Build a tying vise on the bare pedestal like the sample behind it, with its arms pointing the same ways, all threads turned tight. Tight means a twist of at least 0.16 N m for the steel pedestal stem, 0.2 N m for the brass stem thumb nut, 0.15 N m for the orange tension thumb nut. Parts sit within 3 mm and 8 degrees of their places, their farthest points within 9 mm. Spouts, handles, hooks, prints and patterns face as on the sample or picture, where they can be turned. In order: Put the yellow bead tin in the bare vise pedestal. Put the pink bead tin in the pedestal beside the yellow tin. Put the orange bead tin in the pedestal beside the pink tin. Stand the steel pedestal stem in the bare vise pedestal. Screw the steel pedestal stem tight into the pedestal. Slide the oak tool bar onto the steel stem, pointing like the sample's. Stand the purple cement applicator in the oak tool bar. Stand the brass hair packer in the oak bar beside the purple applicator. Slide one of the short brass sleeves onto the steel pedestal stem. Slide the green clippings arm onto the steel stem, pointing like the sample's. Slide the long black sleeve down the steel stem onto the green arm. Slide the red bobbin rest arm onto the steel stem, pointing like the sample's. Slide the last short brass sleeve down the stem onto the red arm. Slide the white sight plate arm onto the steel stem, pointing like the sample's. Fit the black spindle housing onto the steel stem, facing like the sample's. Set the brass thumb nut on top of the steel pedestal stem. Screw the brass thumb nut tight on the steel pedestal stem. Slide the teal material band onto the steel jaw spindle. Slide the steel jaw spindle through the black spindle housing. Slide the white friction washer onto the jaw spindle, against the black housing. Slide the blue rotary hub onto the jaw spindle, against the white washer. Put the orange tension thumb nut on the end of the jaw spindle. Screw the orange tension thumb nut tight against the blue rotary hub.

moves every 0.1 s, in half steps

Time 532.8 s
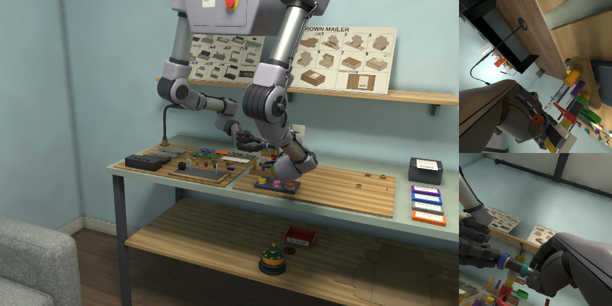C517 R548596603502544590521412542012t515533624i522561625m505560625r488543556l472541551e521536503 L529596614592501461536461585016t515468625i522437626m505437625r489460561l473462556e450544600

L502498500597500459500
L502498498603500456500t501489496i500506498m500506498r500499497l500499498
Rt501512496i500495499 L500498498603500456500t501487496l500499498
L500498500601500456500m500506498r500499497l500499498
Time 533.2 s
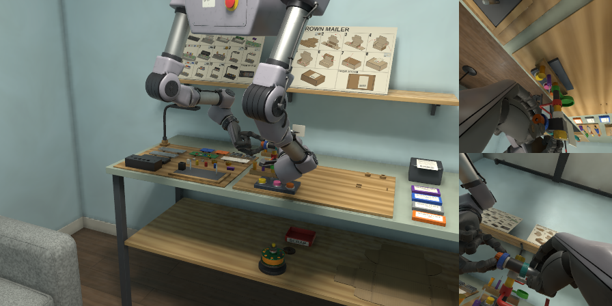C517 R548596603502544590521412542012t515533624i522561625m505560625r488543556l472541551e521536503 L529596614592500460515407533016t515468624i522438625m505437625r488459558l473461553e443539582

L500498500603498456500r500499498l500499498
Ri500495499 L500500498601498458500
Rt500511497 L501500496599498458500
L500500498593500461500
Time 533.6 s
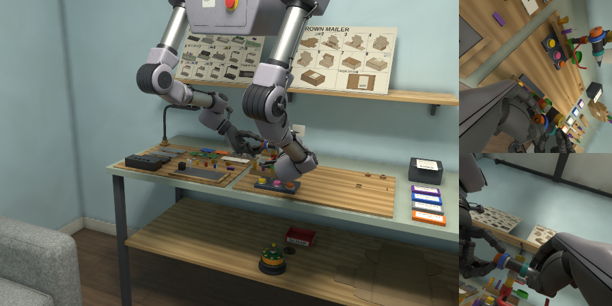C517 R548596603502544590521412542012t514533624i522561625m505560625r488543556l472541551e521536503 L529596614592500460484408463016t515468624i522438625m505437625r488458556l472461552e440531565

Rt501513496i500494498 L500500498582498465500
Rt501516495i500493498m500492497 L500500498573498468500
Rm500491496 L498502498567500471500
L500502498565500473500
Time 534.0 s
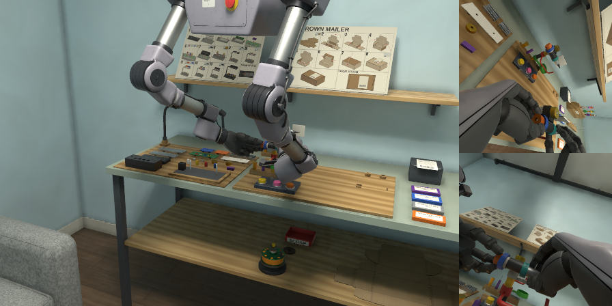C517 R548596603502544590521412542012t514533624i522561625m505560625r488543556l472541551e521536503 L529596613592501461467444423016t515468624i522438625m505437625r488458556l472461551e435529566

Rt502516495 L500502498562500475500
L500500498560500474500
L500500500563502473500
L500500500565502473500
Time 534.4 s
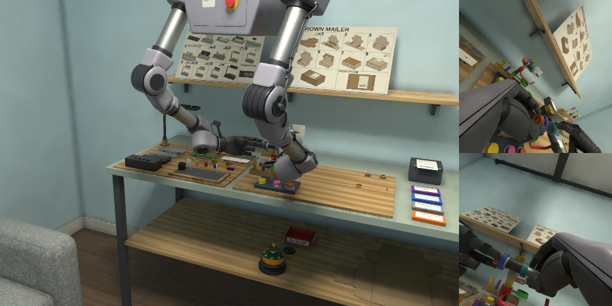C517 R548596603502544590521412542012t514533624i522561625m505560625r488543556l472541551e521536503 L529596613592501461461489408016t516468624i522437625m505437625r488458556l472461551e433533576

L500500502563500473500
L500500500558500474500t499487496i500507498r500499499l500499499
L500500500537500483500
L500500500515502492500
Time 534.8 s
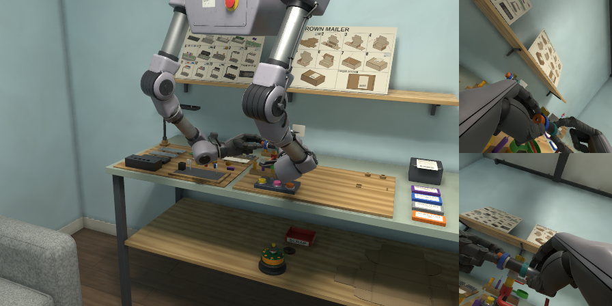C517 R548596603502544590521412542012t515533624i522561625m505560625r488543556l472541551e521536503 L529596613593501462463525410016t515468624i522437625m505437625r488457555l472460551e439538584

hold
hold
Lt500493498i500504499m500503499
L498500502496500501500t500499500i500501500m500501500
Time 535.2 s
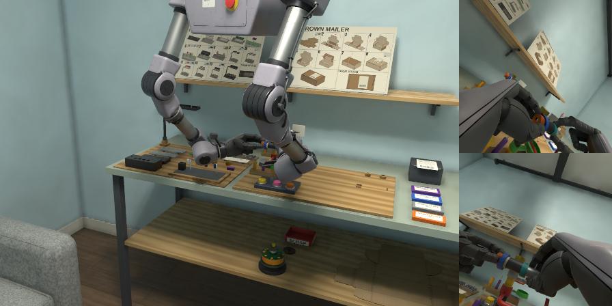C517 R548596603502544590521412542012t515533624i522561625m505560625r488543556l472541551e521536503 L529596613592501461462525411017t515469624i522437625m505437626r488457555l472460551e439538585

L498500502472500512500t500501500i500499500m500499500
Rt501513496m500492497 L500500500448500523500
Rt501515495m500491496 L500500498435500527500t500500499i500499500m500499500
Rt501513496m500492497 L500498500435500527500t500501500i500499500m500498500
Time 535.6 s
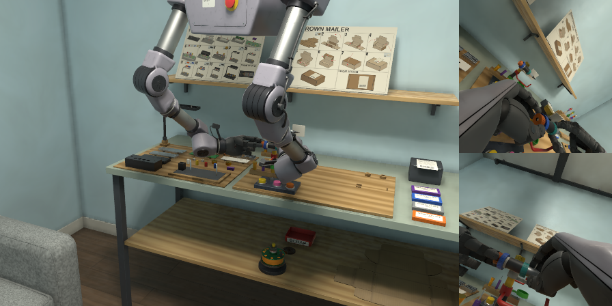C517 R548596603502544590521412542012t515533624i522561625m505560625r488543556l472541551e521536503 L529596613592501460461486409020t515471624i522436626m505436626r488457555l472460551e434534579

Rt501510497i500495498m500493497 L500498500437500527500t500504500i500495500m500495500
L500498502440498526500t500505500i501494500r500502504l500502504
L502498502440498526500t500503500i500497500r500503506l501503505
Rt501511497 L500500502437498527500r500502508l501502506
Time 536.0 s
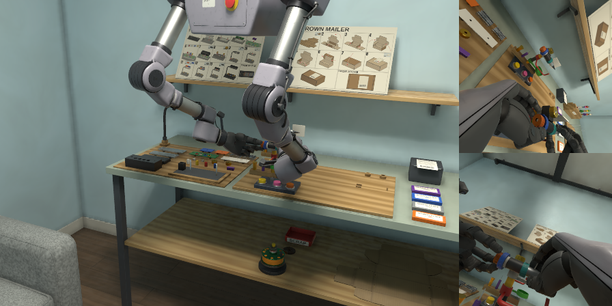C517 R548596603502544590521412542012t515533624i522561625m505560625r488543556l472541551e521536503 L529595613592500460468443425029t515475624i522431626m505431626r489460560l473462555e433530569

L500500502435498527500l500501505
L500502502429498532500r500500504
L500502502422500535500l500500502
L502504502412500538500r500500502
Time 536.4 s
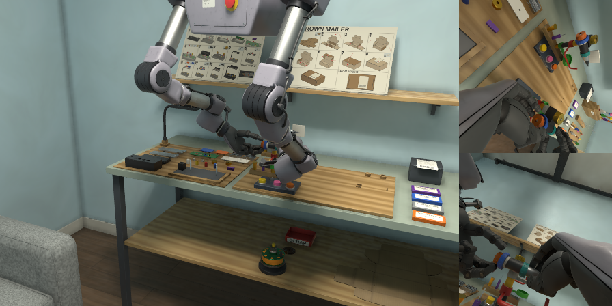C517 R548596603502544590521412542012t515533624i522561625m505560625r488543556l472541551e521536503 L529595614592500461485407465029t515475624i522431626m505431626r489460565l473463559e439530564

L500504502403500543500m500501500
L500502502396500546500
L500502500396500546500
L500504500395500543500
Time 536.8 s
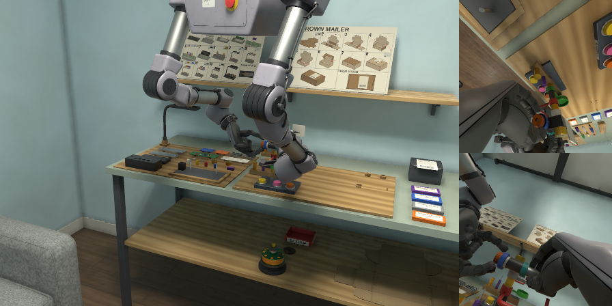C517 R548596603502544590521412543012t515533624i522561625m505560625r488543556l472541551e521536503 L529596614593501462516409537028t515475624i522431626m505432626r489460566l473463559e442537577

L500504500397502542500
L498502502397502542500
L498500502397502544500
L498500502410502537500
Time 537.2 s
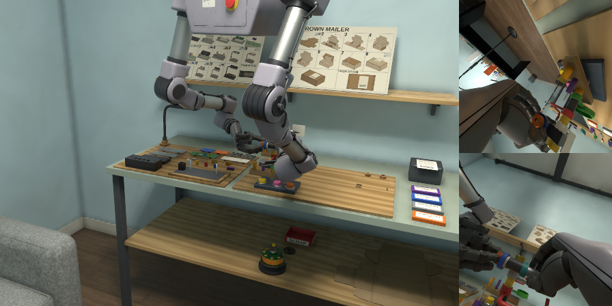C517 R548596603502544590521412543012t515533624i522561625m505560625r488543556l472541551e521536503 L529596614592501462536463586028t515475624i522431626m505432626r489460566l473463559e448543597

L500500500429502528500
L500500500455500518500
hold
L498500500
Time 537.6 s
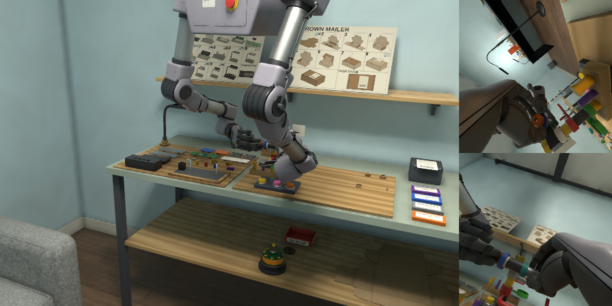C517 R548596603502544590521412543012t515533624i522561625m505560625r488543556l472541551e521536503 L529597614592501461538491592028t515475624i522431626m505432626r489460566l473463559e452544604

hold
Lt500498500i500502500m500502500
Lt500495500i500505500m500505500
L502500498t500495500i499506500m500506500
Lt500495500i499506500m500506500
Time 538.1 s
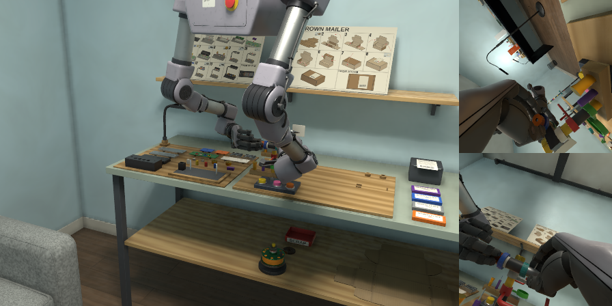C517 R548596603502544590521412542012t515533624i522561625m505560625r488543556l472541551e521536503 L529596614592501461539491592020t515471625i522436626m505436626r489460566l473463559e452544604

Lt500495500i499506500m500501500
Lt500499499i500502499m500502499
Lt501494498i500503499m500504498r500500499
Lt501491497i500504498m500506497r500500497l500500498
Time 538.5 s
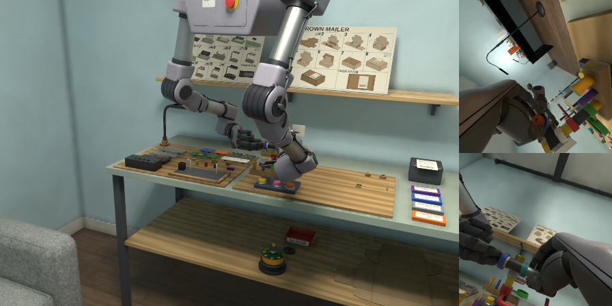C517 R548596603502544590521412543012t515533624i522561625m505560625r488543556l472541551e521536503 L529596613592501461539491592017t515470624i522438626m505438625r489460566l473463559e452544604

L500500500502500498500m500505498
L500500500522500489500r500500497l500500497
L500500500550500479500r500500497
L500500500575500468500l500500498
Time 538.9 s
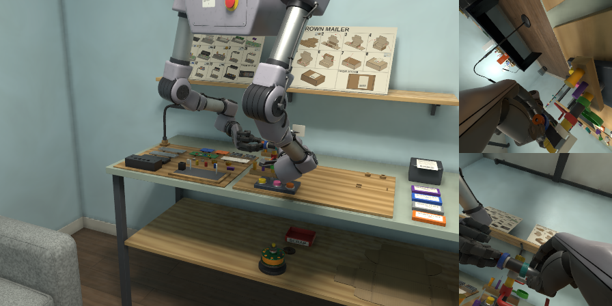C517 R548596603502544590521412542012t515533624i522561625m505560625r488543556l472541551e521536503 L529596614592500461537466587016t515469624i522438625m505438625r489460561l473463556e450544601

L500500500595500461500t501491498i500505499r500500497l500500498
L500498500601500458500t501490497m500506498l500500498
L500498500603500458500t501489497i500506498r500499497l500499498
L502498500601500458500t500489497r500499497l500499498
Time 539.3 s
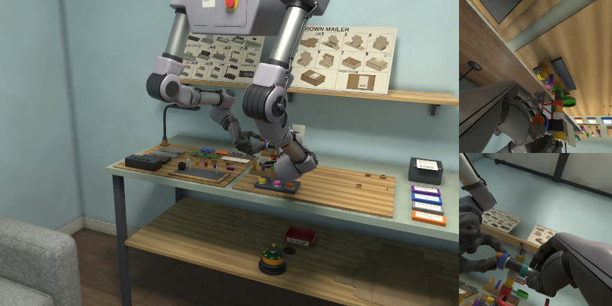C517 R548596603502544590521412542012t515533624i522561625m505560625r488543556l472541551e521536503 L529596614592501461517410539016t515469624i522438625m505438625r488459558l473462553e444540584

L500498500603500456500l500499498
L500498500604500454500
L500500498603498456500r500499499l500499499
L500500498595498461500
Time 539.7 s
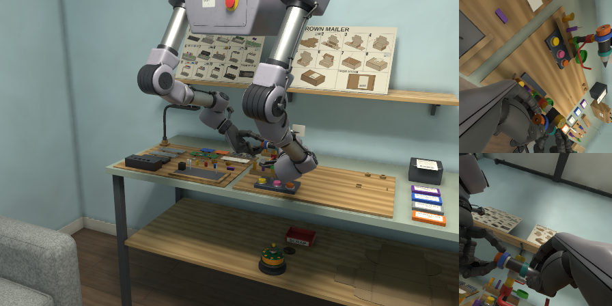C517 R548596603502544590521412542012t515533624i522561625m505560625r488543556l472541551e521536503 L529596614592501460487406468016t515469624i522439625m505438625r488458556l473461552e441532566

L499500496586498462500
L500500498578500465500
L498502498569498470500
Rt501512496i500496499 L500502498563498473500
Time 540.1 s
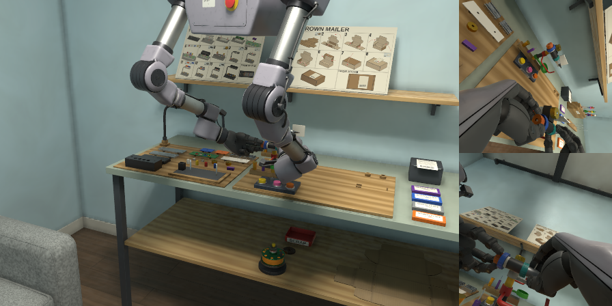C517 R548596603502544590521412542012t515533624i522561625m505560625r488543556l472541551e521536503 L529596613592500461468442425016t515469624i522439625m505438625r488458556l472461551e435529566

Ri500496499 L500502498558500474500
L500500498560502474500
Rt501514496i500494499m500492497 L500500498562502475500
Rt501515495i500493498m500491496 L500500500565500473500
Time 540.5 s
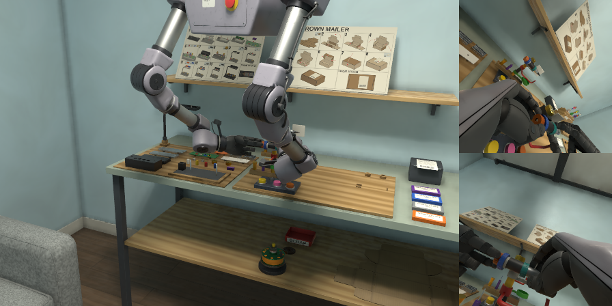C517 R548596603502544590521412542012t514533624i522561625m505560625r488543556l472541551e521536503 L529596613592501461461485409016t515469624i522438625m505438625r488458556l472461551e433533576

Rt502516495i500493498 L500500500563500473500
Rt501513496i500494498m500492496 L500500500563500473500
Rt502515495i500493498m500491496 L500500500546500478500
Rt502516495i500493498 L500500500522500489500
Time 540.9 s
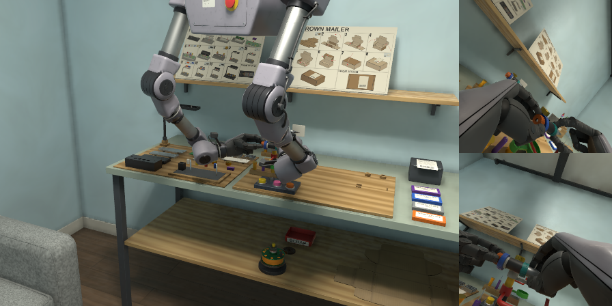C517 R548596603502544590521412542012t514533624i522561625m505560625r488543556l472541551e521536503 L529596613593501462463525410016t515469624i522438625m505439625r488458556l472461551e439538584

Ri500493498
hold
Rt501515495 Lt499489497i500505499r500499500l500499499
Lt499495499i500502499m500503499
Rt502516495 L498500500t501500500i500500499m500501500r500501500l500501500
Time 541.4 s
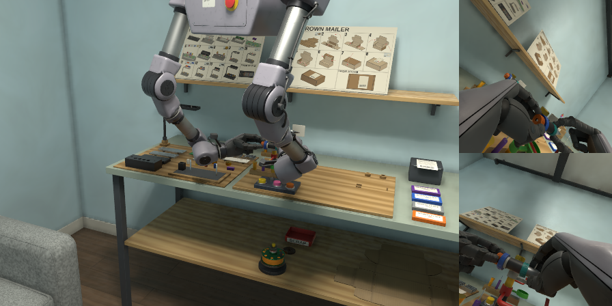C517 R548596603502544590521412542012t514533624i522561625m505560625r488543556l472541551e521536503 L529596613592501462463526411016t515469624i522438625m505438626r488457556l472460551e440538585

L498500502483502508500t500501500i500499500m500499500r500501500l500501501
Rt501513496i500494498m500492497 L498500500455502520500
Rt501510497i500495499m500493497 L500500500440500526500t500501500i500499501m500499500
L500498498435498527500t500501500i500499500m500498500
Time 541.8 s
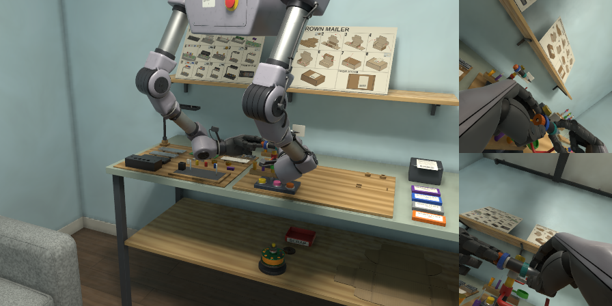C517 R548596603502544590521412543012t514533624i522561625m505560625r488543556l472541551e521536503 L529596613592501460460497408020t515471624i522436625m505437626r488458556l472461552e435535580

L500498500437498527500t500504500i500496500m500496500
Ri500495498 L500498500437500527500t500503500
L502500502440498526500t500501500
L502500502440498526500t500501500m500498500r500501504l500501503
